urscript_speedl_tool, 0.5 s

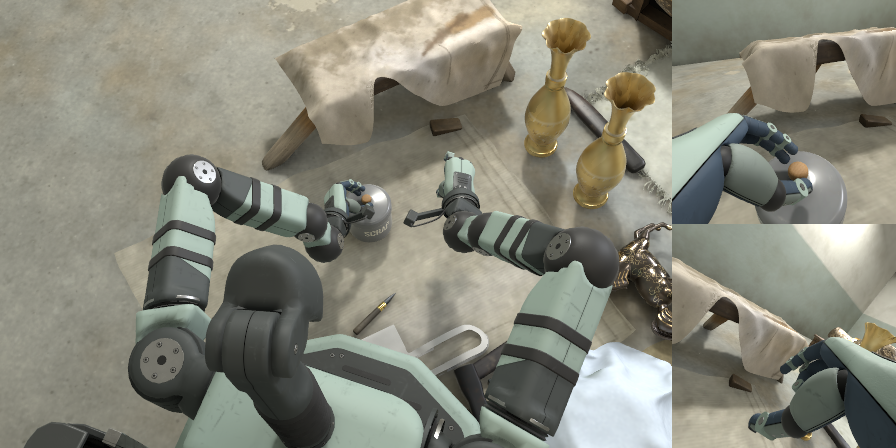R 70 1155 725, -20 83 52, 27 -47 84, 34, tips 12 7 105, 12 72 106, 5 36 62, -8 34 55. L -93 1237 735, 59 71 39, 49 6 -87, 26, tips 13 -18 104, 20 -57 106, 6 -57 106, -8 -34 52. Camera 1353, -10 87 48, 99 12 0

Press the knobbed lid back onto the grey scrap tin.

speedl(in_tool([0.000, 0.000, 0.000, 0.00, 0.00, 0.00]), a=5) # right
rq_move(146) # right
set_thumb([0.000, 0.000, 0.000]) # right
set_index([0.000, 0.000, 0.000]) # right
set_middle([0.000, 0.000, 0.000]) # right
set_ring([0.000, 0.000, 0.000]) # right
speedl(in_tool([-0.015, -0.039, -0.151, 0.00, 0.00, 0.00]), a=5) # left
rq_move(61) # left
set_thumb([0.000, 0.034, 0.000]) # left
set_index([-0.002, -0.035, 0.000]) # left
set_middle([0.000, -0.035, 0.000]) # left
set_ring([0.000, 0.001, 0.003]) # left
